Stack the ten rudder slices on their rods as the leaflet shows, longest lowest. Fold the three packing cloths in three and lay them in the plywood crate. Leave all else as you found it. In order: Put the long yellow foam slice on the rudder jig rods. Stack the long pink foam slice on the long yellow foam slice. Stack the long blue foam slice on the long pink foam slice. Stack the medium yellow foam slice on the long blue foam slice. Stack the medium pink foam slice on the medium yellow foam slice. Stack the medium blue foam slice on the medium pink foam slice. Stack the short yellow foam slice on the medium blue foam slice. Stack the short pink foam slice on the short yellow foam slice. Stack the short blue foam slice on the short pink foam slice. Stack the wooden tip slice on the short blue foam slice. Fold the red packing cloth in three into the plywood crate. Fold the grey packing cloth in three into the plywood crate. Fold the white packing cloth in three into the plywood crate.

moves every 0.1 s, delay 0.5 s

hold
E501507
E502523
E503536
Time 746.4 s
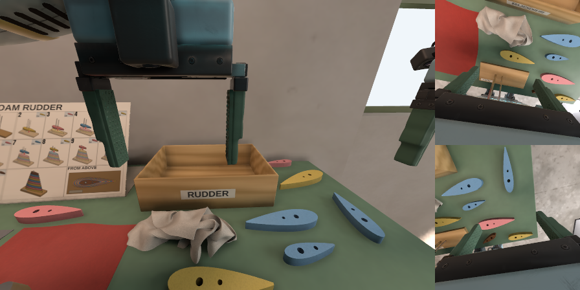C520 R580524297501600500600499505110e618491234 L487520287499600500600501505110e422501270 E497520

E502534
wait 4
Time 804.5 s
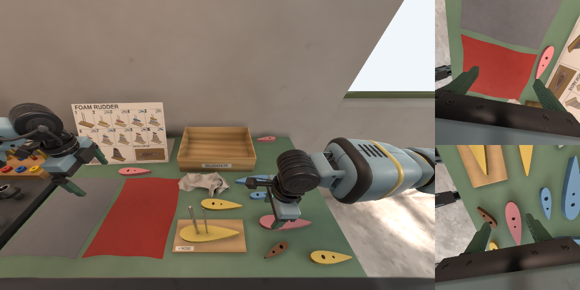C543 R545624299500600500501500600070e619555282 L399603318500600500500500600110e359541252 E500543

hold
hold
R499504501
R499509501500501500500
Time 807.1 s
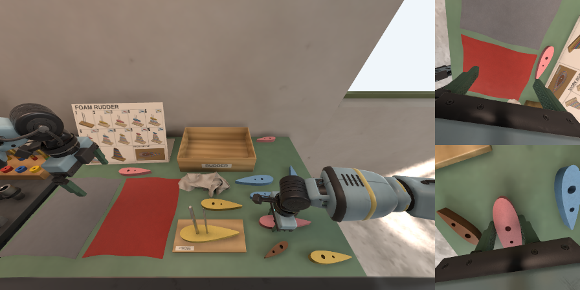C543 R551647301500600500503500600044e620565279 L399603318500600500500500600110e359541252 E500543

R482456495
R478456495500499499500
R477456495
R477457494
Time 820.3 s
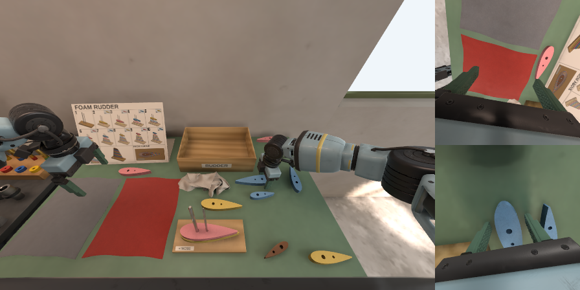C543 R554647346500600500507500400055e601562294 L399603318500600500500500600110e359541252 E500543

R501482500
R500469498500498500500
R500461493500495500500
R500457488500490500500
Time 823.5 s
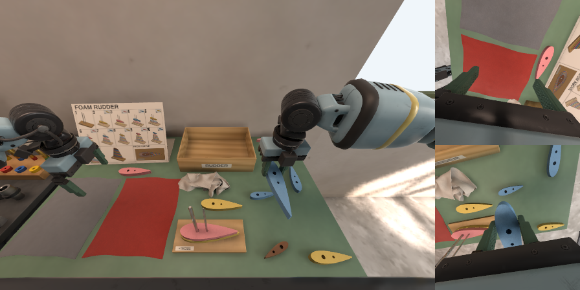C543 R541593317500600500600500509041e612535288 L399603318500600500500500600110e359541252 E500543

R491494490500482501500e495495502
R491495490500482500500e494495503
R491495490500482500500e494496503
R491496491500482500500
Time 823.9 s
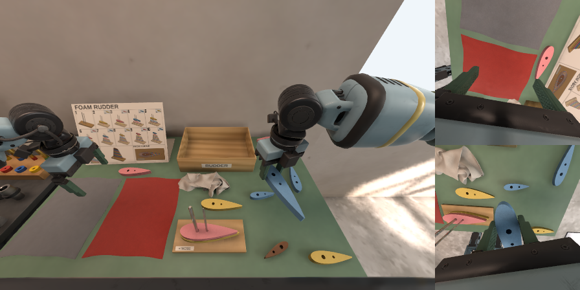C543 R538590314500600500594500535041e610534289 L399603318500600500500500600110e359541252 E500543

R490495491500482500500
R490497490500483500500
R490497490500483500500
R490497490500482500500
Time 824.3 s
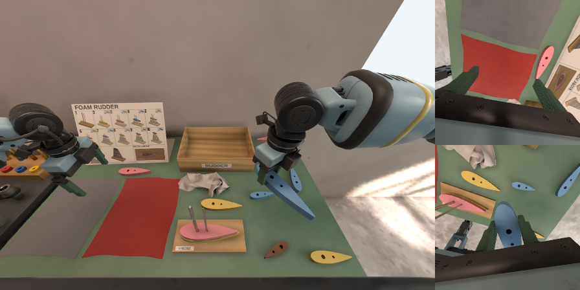C543 R534588309500600500581500559041e608532290 L399603318500600500500500600110e359541252 E500543

R489497490500482500500
R487497490500482500500
R486497490499482500500e487495506
R484497489499482500500
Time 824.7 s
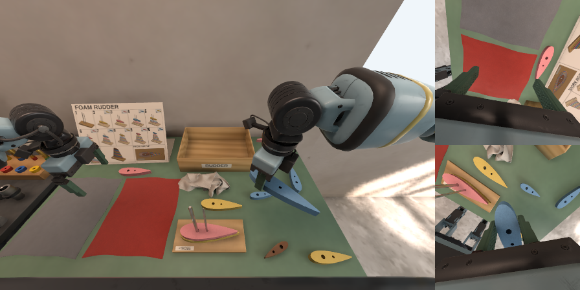C543 R530586305500600500562500578041e605532292 L399603318500600500500500600110e359541252 E500543

R481497489500482500500
R477497489500482500500
R472497489500483500500
R462498489500487501500
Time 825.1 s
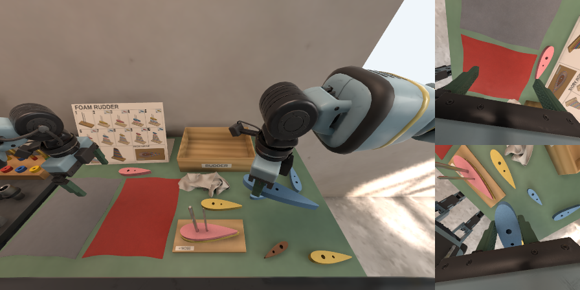C543 R524585301500600500539500592041e600531294 L399603318500600500500500600110e359541252 E500543

R454500489500491501500
R449501491500495500500e447495510
R449502493e447496507
R452502494e451497503
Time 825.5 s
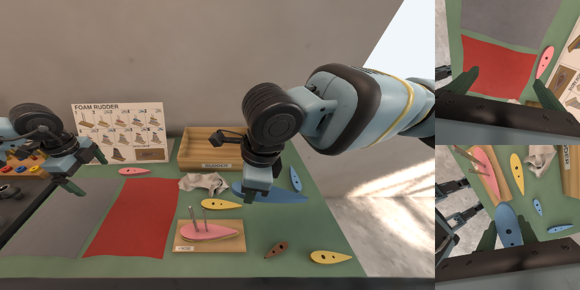C543 R515583296500600500513500599041e590530298 L399603318500600500500500600110e359541252 E500543

R459503495
R473505497
R487509499
R496506500
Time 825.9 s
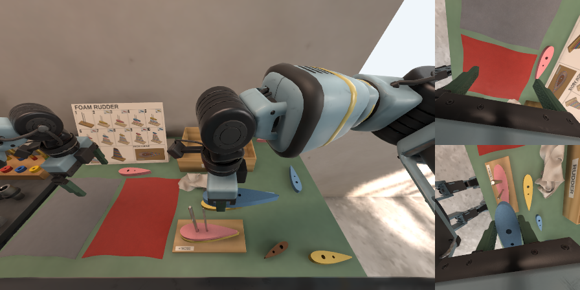C543 R495583292500600500501500600041e569529303 L399603318500600500500500600110e359541252 E500543

hold
hold
hold
R500501501
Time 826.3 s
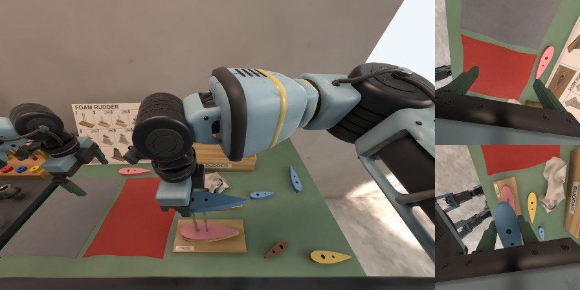C543 R481586290500600500501500600041e556530303 L399604318500600500500500600110e359541252 E500543

R500502501
R500504500
R500505500
R500506500
R500507500
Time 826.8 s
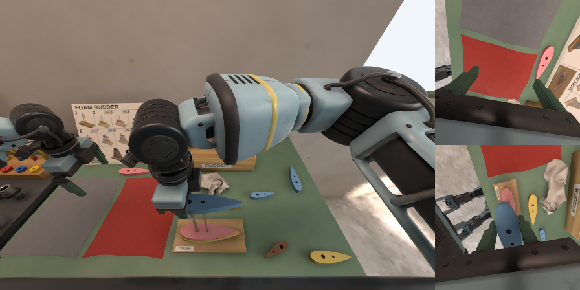C543 R480587290500600500501500600041e556530303 L399603318500600500500500600110e359541252 E500543

R500507500
R500507500
R500507500
R500508500
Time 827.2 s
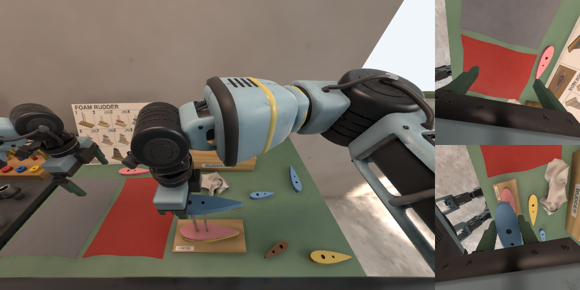C543 R480588290500600500501500600041e556531303 L399603318500600500500500600110e359541252 E500543

R500510500
R500511500
R500513500
R500515500
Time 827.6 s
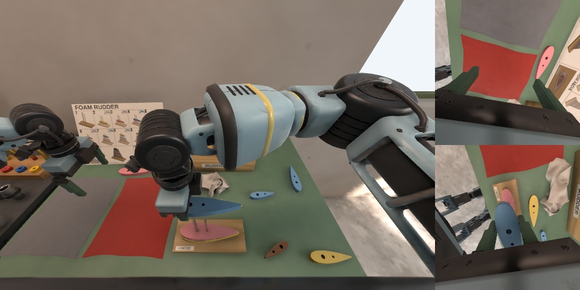C543 R480591290500600500501500600041e556533303 L399603318500600500500500600110e359541252 E500543

R500518500
R500520500e498507501
R500518500
R500515500
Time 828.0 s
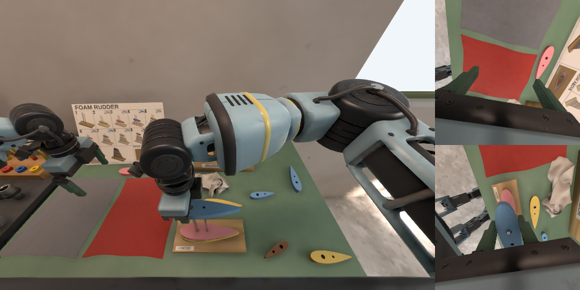C543 R480596290500600500501500600041e555536304 L399603318500600500500500600110e359541252 E500543

R500512500
R500509500
R500504500
hold
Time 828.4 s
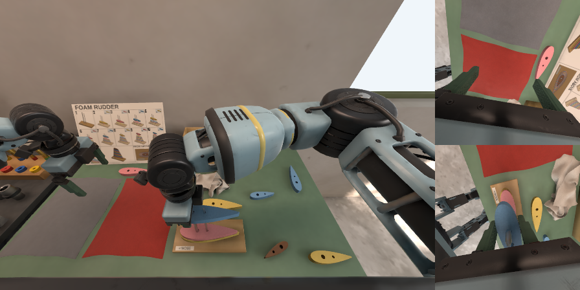C543 R480604290500600500501500600041e555539304 L399603318500600500500500600110e359541252 E500543

hold
R500500500500500500523
hold
hold
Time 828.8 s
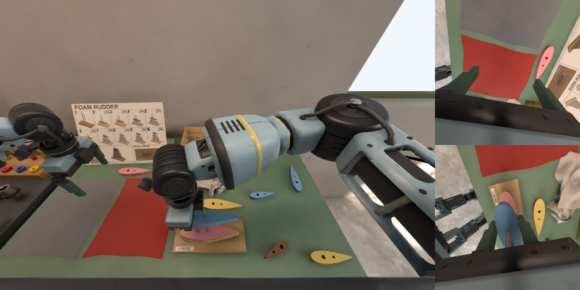C543 R480608290500600500501500600041e555541304 L399603318500600500500500600110e359541252 E500543

hold
hold
hold
hold
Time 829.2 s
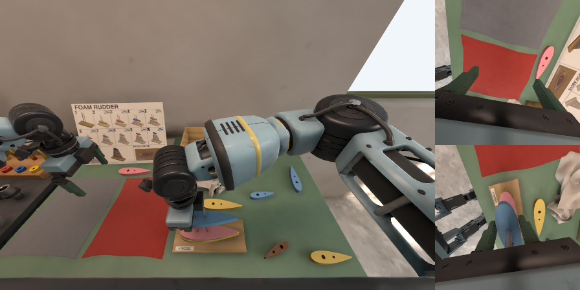C543 R480608290500600500501500600058e555541304 L399603318500600500500500600110e359541252 E500543

hold
R507497500500500500493
R515492500
R526486501
R534483503
R537485514
R534492526
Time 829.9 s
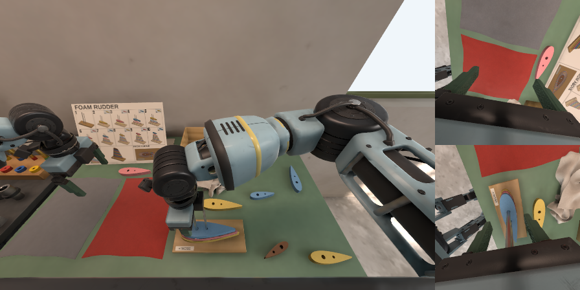C543 R481608290500600500501500600059e556541304 L399603318500600500500500600110e359541252 E500543

R521503537500501500500e525501497
R508513542500503500500e508506499
R497522541500504500500
R491530536500504500500
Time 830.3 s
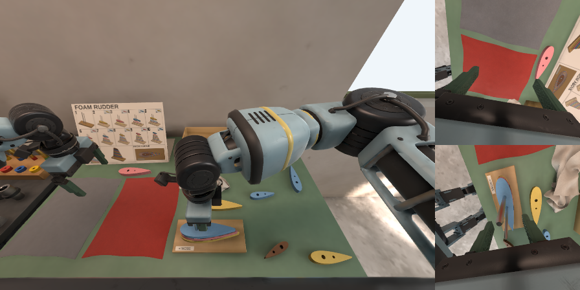C543 R494602293500600500501500600057e570538304 L399603318500600500500500600110e359541252 E500543

R490540525500503500500
R491545514
R493544505501501500500e488523501
R495540501e490519500
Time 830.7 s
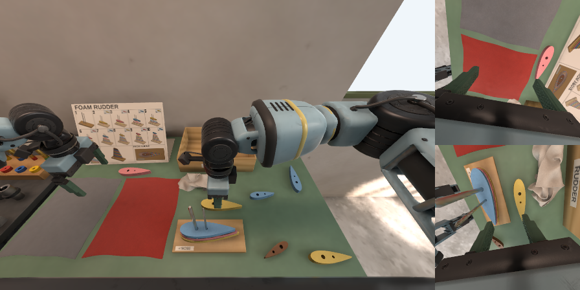C543 R499606309500600500505500600057e576541304 L399603318500600500500500600110e359541252 E500543

R496529500
R497519500
R499509500
hold
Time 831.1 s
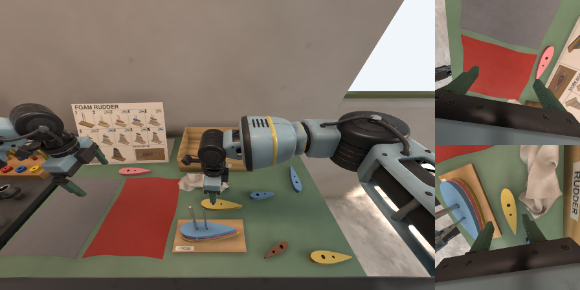C543 R496624317500600499508501600057e570552304 L399603318500600500500500600110e359541252 E500543

hold
R500504500
R500510500
R500517500
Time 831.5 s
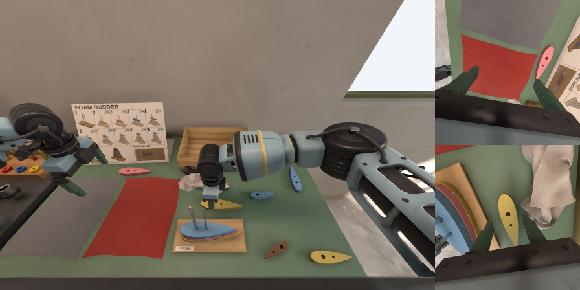C543 R495633317500600500508500600057e567557304 L399603318500600500500500600110e359541252 E500543

R500521501
R501523500
R500522500
R500517500
R500511500
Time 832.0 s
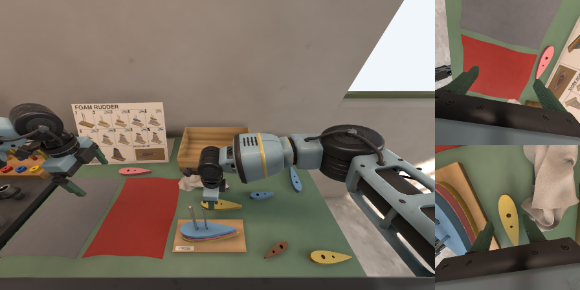C543 R495636317500600500508500600057e567559304 L399603318500600500500500600110e359541252 E500543

hold
hold
hold
R500500500500500500481
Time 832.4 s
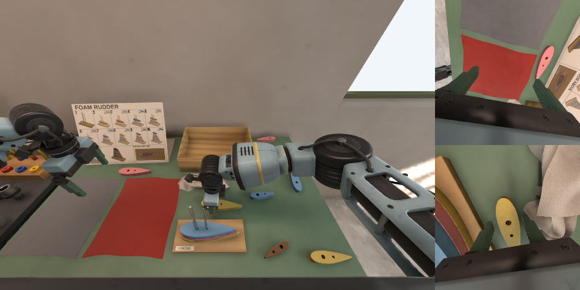C543 R495646317500600500508500600057e566565303 L399603318500600500500500600110e359541252 E500543

hold
hold
hold
hold
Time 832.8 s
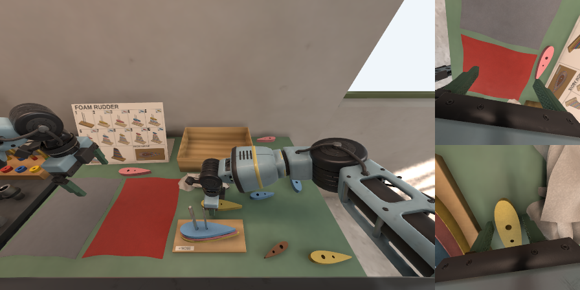C543 R495648317500600500508500600057e566565303 L399603318500600500500500600110e359541252 E500543

hold
R500493500e500492502
R500483500
R499471500
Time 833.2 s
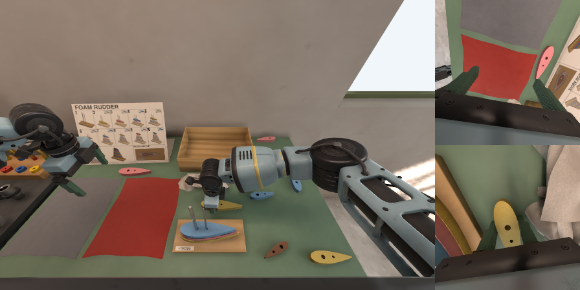C543 R495648317500600500508500600039e566565303 L399603318500600500500500600110e359541252 E500543

R499462499
R498456498
R496454497500499500500
R495453497500498500500e499472502
R494453496500498499500e498471501
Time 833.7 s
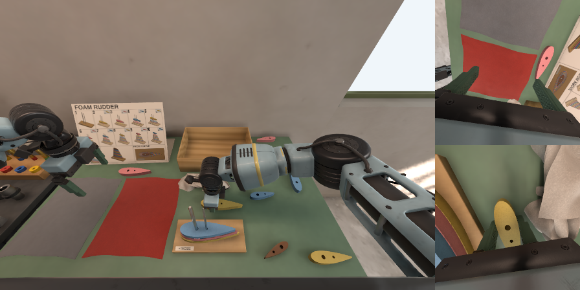C543 R495642317500600500508500600038e567560304 L399603318500600500500500600110e359541252 E500543

R494453496500498499500e497473500
R494453496499498500500e497475499
R494453496499498500500e497475498
R494453495e496475497
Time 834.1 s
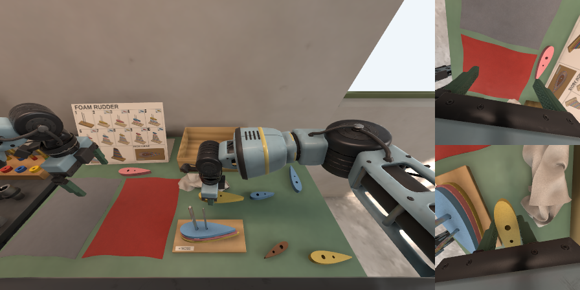C543 R494623316499600500507500600039e568550305 L399603318500600500500500600110e359541252 E500543

R493456489500498500500e493477497
R491462481e493477496
R489475469e490483497
R487487460
